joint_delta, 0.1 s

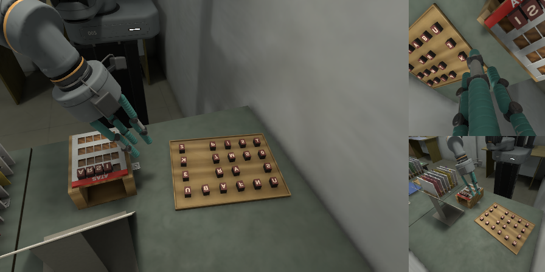R joints 18 -13 37 104 20 52 -42, 590 36 135, 2 39 -92, -5 -92 -39, 32. Torso joints 764. Camera 1000 28 562, -65 27 -71, 34 94 5

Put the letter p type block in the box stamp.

R458482481553560437542506
